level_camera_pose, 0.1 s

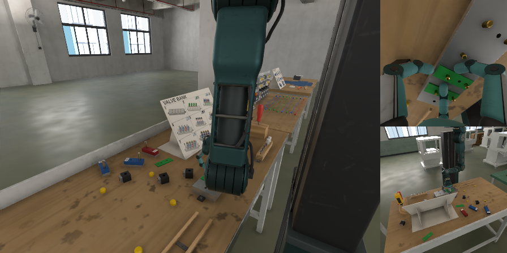R 94 464 646, -1 100 0, 82 1 -58, 45, tips 0 -30 136, 27 16 137, -27 15 137. Base. Camera 493, 0 38 93, 100 -1 0
R523616411499600500582501442045t500500500i500500500m500500500 B500500500

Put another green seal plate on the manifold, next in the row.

R523616411499600500582501442049t500497501i502501501m498501501
